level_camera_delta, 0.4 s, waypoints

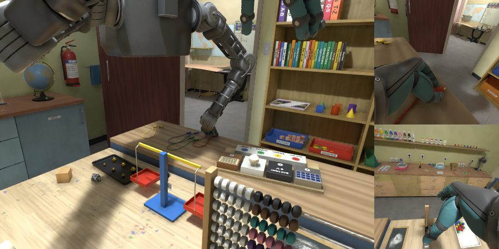R 128 -27 369, 39 89 22, 52 -1 -85, 96, tips 15 -12 123, 21 106 124, 4 106 125, -13 107 122. L 174 516 1328, 55 75 38, 57 1 -82, 12, tips 15 -27 124, 15 -66 125, 6 -43 74, -10 -40 66. Base. Camera 539, 1 33 95, 100 -2 0

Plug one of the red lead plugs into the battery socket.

L500511500500500500501t500500500i500500500m500500500r500500499 B500500500
